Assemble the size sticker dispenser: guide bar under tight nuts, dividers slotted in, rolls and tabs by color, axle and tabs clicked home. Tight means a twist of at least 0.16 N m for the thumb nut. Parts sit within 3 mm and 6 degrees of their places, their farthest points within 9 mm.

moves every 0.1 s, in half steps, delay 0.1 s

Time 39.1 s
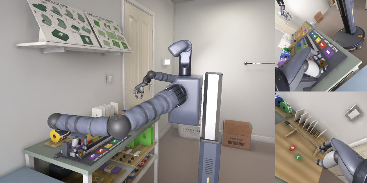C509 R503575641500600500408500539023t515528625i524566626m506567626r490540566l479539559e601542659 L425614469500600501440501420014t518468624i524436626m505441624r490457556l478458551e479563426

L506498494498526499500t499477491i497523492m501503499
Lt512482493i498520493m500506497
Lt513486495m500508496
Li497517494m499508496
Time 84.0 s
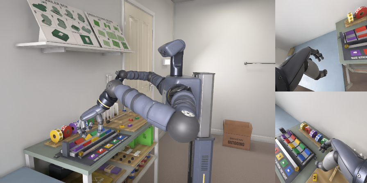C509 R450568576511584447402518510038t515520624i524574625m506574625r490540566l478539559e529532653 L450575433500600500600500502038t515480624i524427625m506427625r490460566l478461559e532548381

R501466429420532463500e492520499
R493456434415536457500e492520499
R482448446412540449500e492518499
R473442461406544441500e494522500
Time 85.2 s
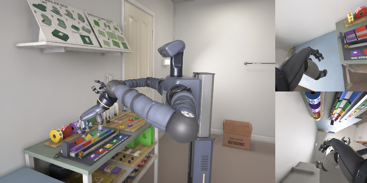C509 R425538567422449465489567427038t515520624i524574625m506574625r490540566l478539559e527544653 L450575433500600500600500502038t515480624i524427625m506427625r490460566l478461559e532549381

R524504504402530427500e503502503
R514522526405536426500
R492526556410546430500
R476534578415552433500
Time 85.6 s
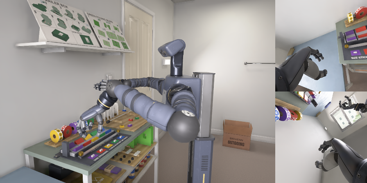C509 R428542573401492513487508401038t515520624i524574625m506574625r490540566l478539559e527544653 L450575433500600500600500502038t515480624i524427625m506427625r490460566l478461559e532548381

R478538583422552438500
R489542577427552442500
R504542565432552445500e498504499
R516542552437548449500e496508499 Le497506503
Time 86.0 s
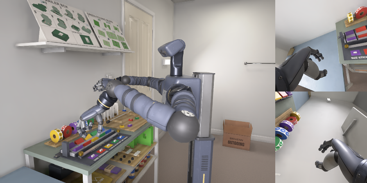C509 R425553590421550536445470422038t515520624i524574625m506574625r490540566l478539559e527543653 L450575433500600500600500502038t515480624i524427625m506427625r490460566l478461559e532548381

R525542540443546451500
R530538531448544453500
R535532520453540457500
R537524515458536461500
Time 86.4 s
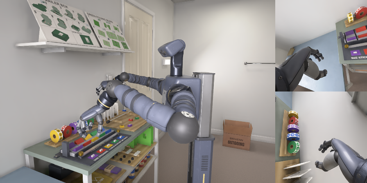C509 R432563598458586528413470460038t515520624i524574625m506574625r490540566l478539559e527544653 L450575433500600500600500502038t515480624i524427625m506427625r490460566l478461559e532549381

R539520509465532465500
R537516504470528469500e496506499 Le499500502
R533512503475524473500
R527510501480518477500
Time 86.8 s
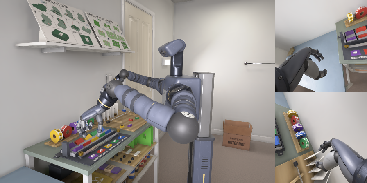C509 R441567599485598510402487487038t515520624i524574625m506574625r490540566l478539559e527544653 L450575433500600500600500502038t515480624i524427625m506427625r490460566l478461559e532549381

R523506499485514480500
R518502498490510486500
R511502499494506492500
R504500499497504495500
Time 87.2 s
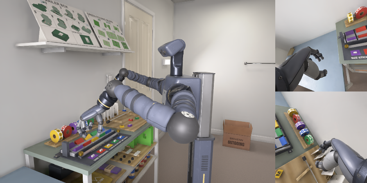C509 R446569599498600501400498498038t515520624i524574625m506574625r490540566l478539559e527544653 L450575433500600500600500502038t515480624i524427625m506427625r490460566l478461559e532549381

R502500501
hold
hold
R492504504500492500500t500504500i500496500m500495500
R483510507500482500500
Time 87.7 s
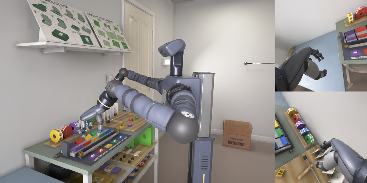C509 R447569599500600500400500499038t515520624i524574625m506574625r490540566l478539559e527544653 L450575433500600500600500502038t515480624i524427625m506427625r490460566l478461559e532549381

R471518511500468500500t500504500m500495500
R461524514499458502500t500504500i500497500m500497500
R456528517499452502500i500497500m500498500
R454528518500450500500t500501500i500501500
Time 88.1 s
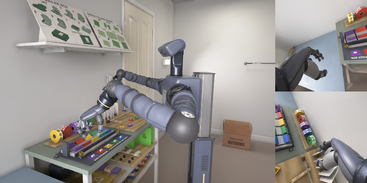C509 R441572601500600500403500477028t515525624i524569625m506568625r490540566l478539559e527545653 L450575433500600500600500502038t515480624i524427625m506427625r490460566l478461559e532549381

R452528518500448500500t500505499i499499500m500497499r500500499l500500499
R452528518499448502500t500501500i500501500m500499500r499500500l501500500
R452530518499448502500t500504499i500498500m500498499r500500499l501500500
R452530518499448502500t500498501m500501501r500500501l500500501
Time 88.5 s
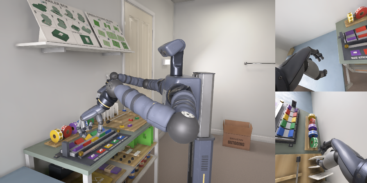C509 R431578604500600499418500443023t515529624i523568625m506565625r490540566l479539559e520549650 L450575433500600500600500502038t515480624i524427625m506427625r490460566l478461559e532549381

R454528516501450503500t500501500i500500501m500499500r501500500
R459524516502454501500t500505499i500498500m500498500r500500498l500500499
R468518513502464501500t500499500i500499500m500501500r500501500l501500500
R478512508502476501500r500500501
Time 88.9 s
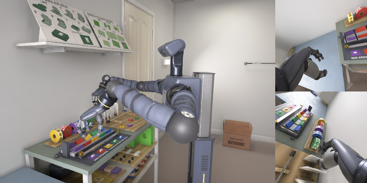C509 R421584608500600499444499417021t515530624i524567626m506564625r490540565l478539559e508553644 L450575433500600500600500502038t515480624i524427625m506427625r490460566l478461559e532549381

R490504505500488500500l500500501
R497500503499494502500
R499500502
hold
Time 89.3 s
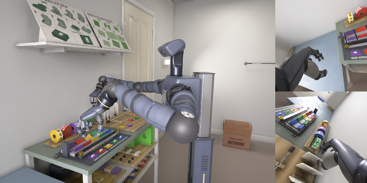C509 R418586609500600499454499411023t515528624i524566625m506566625r490540566l479539560e503554640 L450575433500600500600500502038t515480624i524427625m506427625r490460566l478461559e532549381

hold
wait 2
R497516503501500498500t500504500i500496500m500496500
R496534505501502498500t500505500m500495500
R497538503i500495500m500495500
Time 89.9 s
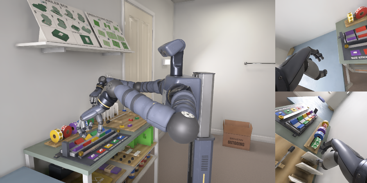C509 R418587610500600499454499411022t515528624i524566625m506565625r490540566l479539560e502554640 L450575433500600500600500502038t515480624i524427625m506427625r490460566l478461559e532549381

R497532501t500504500i500495500m500495500
R500520500t500503500i500495500m500495500
R500510500t500503500i500495500m500495500
R500502500t500504500i500495500m500495500
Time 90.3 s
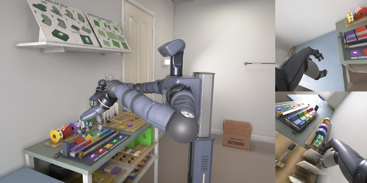C509 R417594610500600499454500411010t515534624i524559625m506559625r490540566l479539560e503557640 L450575433500600500600500502038t515480624i524427625m506427625r490460566l478461559e532549381

Rt500504500i500495500m500495500
Rt500504500i500495500m500495500
Rt500502499i500499499m500499499
R500496500t500507498i499498499m500498498r500500498l500500498
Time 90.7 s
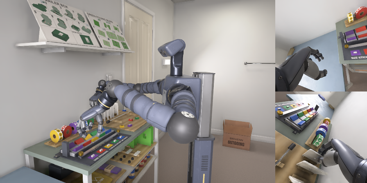C509 R417594610500600500454500411002t515536625i524554626m506554626r490540566l479539560e503557640 L450575433500600500600500502038t515480624i524427625m506427625r490460566l478461559e532549381

R500480500t501511496i499497498m499496497r500500497l501500497
R501456496t501511496i499496498m499495497
R501430479t501511496i499494498m499494497r500500497l501501497e488470498
R498414457r500500497 Le503494497
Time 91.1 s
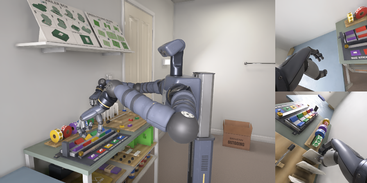C509 R417590610500600499454500411001t515538624i524554625m506554625r490540564l479539557e502555640 L450575433500600500600500502038t515480624i524427625m506427625r490460566l478461559e532549381

R494420422t501510497r500500497l500500498
R491438394r500500497l500500498
R491456377
R489470374r500501497l500501498e460484463
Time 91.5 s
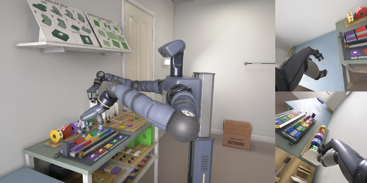C509 R416574594500600500454500411001t515538624i524554625m506554625r491540560l479540554e496550636 L450575433500600500600500502038t515480624i524427625m506427625r490460566l478461559e532548381

R490478372497500501500
R491484370
R491492368r499501499l500501499
R491494370497500501500
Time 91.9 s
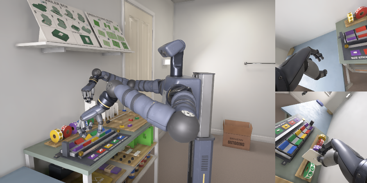C509 R414569567500600499454499411001t515538624i524554625m506554625r491541557l479540552e487548627 L450575433500600500600500502038t515480624i524427625m506427625r490460566l478461559e532548381

R491496370e456492435
R491500370r500501499l500501499e457492427
R491502370497500501500e458494418
R491504370e462492413
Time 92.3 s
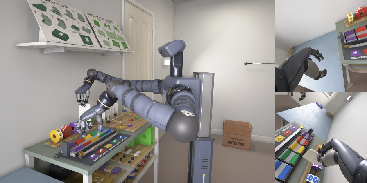C509 R412568539500600498454498411001t515538624i524554625m506554625r490542557l478542551e477546612 L450575433500600500600500502038t515480624i524427625m506427625r490460566l478461559e532548381

R491506370e467488409
R491510370499500504500
R491516370
R492522373497500501500
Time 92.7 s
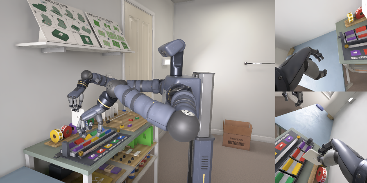C509 R410570510499600497454497411001t515538624i524554625m506554625r490542556l478542551e469544592 L450575433500600500600500502038t515480624i524427625m506427625r490460566l478461559e532547381

R491534381
R493544396
R494548430e503514434
R496544463e504506470
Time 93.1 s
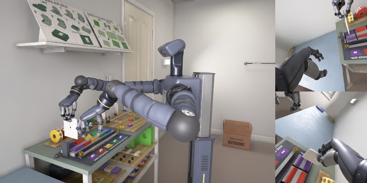C509 R408575487499600496454496411001t515538624i524554625m506554625r490542556l478542551e467546568 L450575433500600500600500502038t515480624i524427625m506427625r490460566l478461559e532547381

R497530489497500501500e503500499
R500512500
R501504503
R500502500
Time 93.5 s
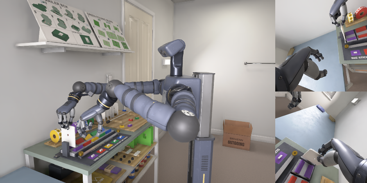C509 R407583480499600495454495411001t515538624i524554625m506554625r490542556l478542551e468546565 L450575433500600500600500502038t515480624i524427625m506427625r490460566l478461559e532547381

hold
hold
hold
hold
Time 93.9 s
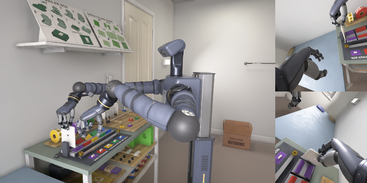C509 R407584479499600495454495411001t515538624i524554625m506554625r490542556l478542551e468547565 L450575433500600500600500502038t515480624i524427625m506427625r490460566l478461559e532547381

Ri498494497m500495498r500501500
R500502500
R499508502501498498500e501498498
R497516503e501496498
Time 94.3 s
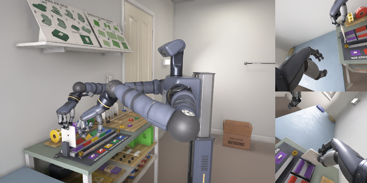C509 R407584480499600495454495411001t515538624i524553625m506554625r490543556l478542551e468547565 L450575433500600500600500502038t515480624i524427625m506427625r490460566l478461559e532547381

R497524501e499494502 Le500506500
R499528502e499498504
R499524502
R500520500
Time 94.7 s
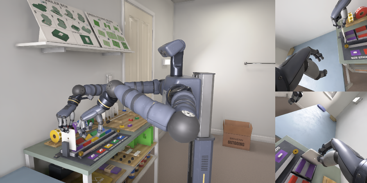C509 R407589480499600496455496411001t515538624i523553625m506554625r490543556l478542551e468546565 L450575433500600500600500502038t515480624i524427625m506427625r490460566l478461559e532548381

R502522501
R502522501
R500522500
R500516500e500500500
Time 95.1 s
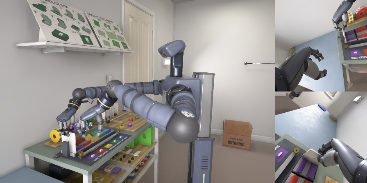C509 R407593480499600496455496411001t515538624i523553625m506554625r490543556l478542551e468549565 L450575433500600500600500502038t515480624i524427625m506427625r490460566l478461559e532548381

R500508500
hold
hold
hold
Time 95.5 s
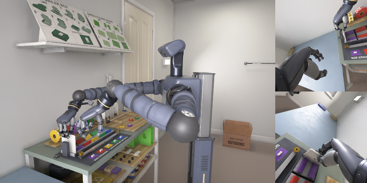C509 R407596480499600496455496411000t515538624i523553625m506554625r490543556l478542551e468549565 L450575433500600500600500502038t515480624i524427625m506427625r490460566l478461559e532548381

R500500500t500506498i499497499m500497499
R500498500t499500500i500499500m500499500
Rt500498500i500502500m500502500
R500496500t500497500i500503500m500503500
R500490500t500497500i500504500m500504500
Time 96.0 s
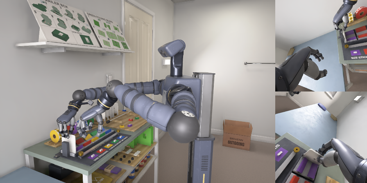C509 R407595480499600496455496411004t515536624i523555625m506555625r490543556l478542551e468548565 L450575433500600500600500502038t515480624i524427625m506427625r490460566l478461559e532548381

R500482500t500494500i500507500m500508500r500499502l500499501
R502474501i500506500r500500504l501498505
R502470501r500499504l500499503
R499478502i500502500r500497504l501498505
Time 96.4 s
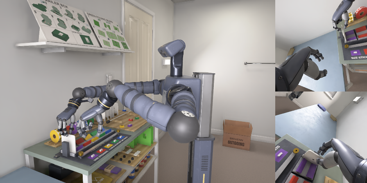C509 R407591480499600496455496411017t515530624i523562625m506563625r490542559l478541554e468547565 L450575433500600500600500502038t515480624i524427625m506427625r490460566l478461559e532548381

Rr500498504l500499504
Rr500498503
Rr500500502l500500502
R501498503t500498500i500503500m500503500r500500502
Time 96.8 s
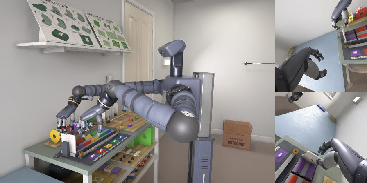C509 R407589480499600496455496411018t515530624i523563625m506563625r490540564l478539558e468545565 L450575433500600500600500502038t515480624i524427625m506427625r490460566l478461559e532548381

R504492520l501500501
R506486544t500498500r500500502
R507486580
R512488609e502490608
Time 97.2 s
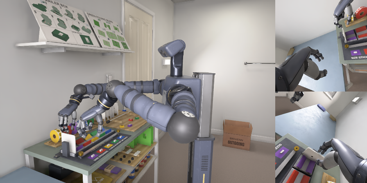C509 R408587486499600496455496411023t515528624i523566625m506566625r490540566l479539559e467545570 L450575433500600500600500502038t515480624i524427625m506427625r490460566l478461559e532548381

R514492627501500498500
R517494632503500499500
R517496632
R514496633e540504608
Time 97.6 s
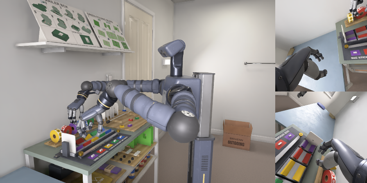C509 R410586510499600496455496411024t515527624i523566625m506566625r490540566l479539559e470544595 L450575433500600500600500502038t515480624i524427625m506427625r490460566l478461559e532548381

R516498634e546502602
R516500636503500499500e551506593
R516500634e552508583
R514500633e553500575
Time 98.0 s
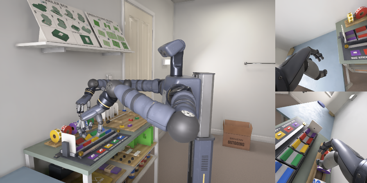C509 R414585542499600497455497411024t515527624i523566625m506566625r490540566l479539559e480546617 L450575433500600500600500502038t515480624i524427625m506427625r490460566l478461559e532548381

R515502632503500499500
R515500632
R514500633503500499500
R514500633
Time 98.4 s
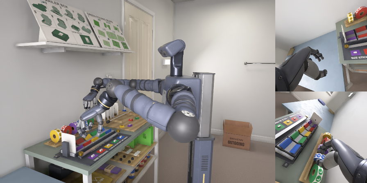C509 R417586571499600498455498411024t515527624i523566625m506566625r490540566l479539559e492547633 L450575433500600500600500502038t515480624i524427625m506427625r490460566l478461559e532548381

R514502633e550500540
R515502632503500499500e547492535
R514502627
R515502619
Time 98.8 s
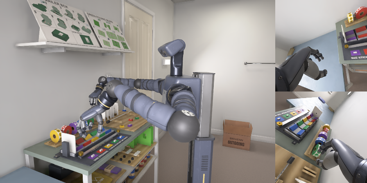C509 R420586596499600499454499411024t515527624i523566625m506566625r490540566l479539559e503547642 L450575433500600500600500502038t515480624i524427625m506427625r490460566l478461559e532548381

R511500594
R507502568
R504502539
R502500518
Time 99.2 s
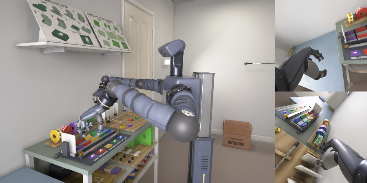C509 R423586618500600500454499411024t515527624i523566625m506566625r490540566l479539559e508547645 L450575433500600500600500502038t515480624i524427625m506427625r490460566l478461559e532548381

hold
hold
R500500500
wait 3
R499516502t500505500i500496500m500495500
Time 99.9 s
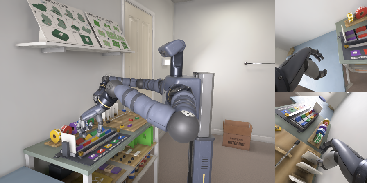C509 R423586619500600500454500411024t515527624i523566625m506566625r490540566l479539559e509547645 L450575433500600500600500502038t515480624i524427625m506427625r490460566l478461559e532548381

R497530503500502500500
R497536501t500505500i500496500m500494500
R500532500t500504500i500496500m500494500
R500520500t500504500i500496500m500494500
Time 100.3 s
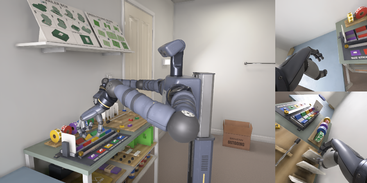C509 R422592620500600500454500411013t515533624i523562625m506560626r490540566l479539559e509549645 L450575433500600500600500502038t515480624i524427625m506427625r490460566l478461559e532548381

R500508500t500504500i500496500m500494499
R500502500t500504500i500496500m500494499
Rt500504500i500496500m500495500
Rt500499500i500496500m500501500
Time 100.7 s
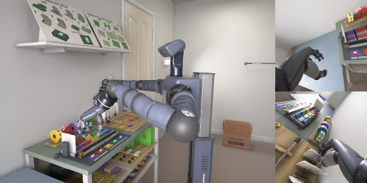C509 R422594620500600500454500411004t515536625i524557625m506554625r490540566l479539559e509550645 L450575433500600500600500502038t515480624i524427625m506427625r490460566l478461559e532548381

Ri500495500
R500498500t500502499m500498499
R500482500t500507498i500499499m500495499r500501499
R501460496t501512497i499499498m500494498r500500497l500500498
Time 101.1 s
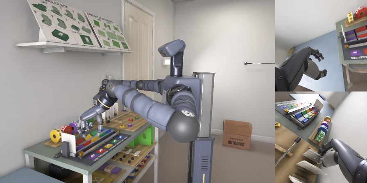C509 R422594620500600500454500411003t515535625i524553626m506554625r490540566l479539559e509550645 L450575433500600500600500502038t515480624i524427625m506427625r490460566l478461559e532548381

R501438479t501514496i499497498m499494497e498476499
R498424457r500500497l501500497e489468496
R496428425t501511496i499495498r500500497
R495440397r500500497l501500498
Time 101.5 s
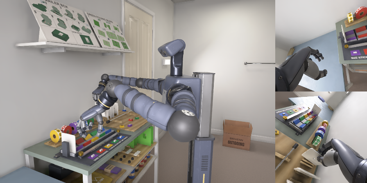C509 R422580614500600500454500411001t515538624i524555625m506553625r490540563l479539557e508545645 L450575433500600500600500502038t515480624i524427625m506427625r490460566l478461559e532548381

R491454381497500501500m500493497r500500497l500500498
R492464379
R495472378r500500497l500500498e458484469
R493476375e455482464
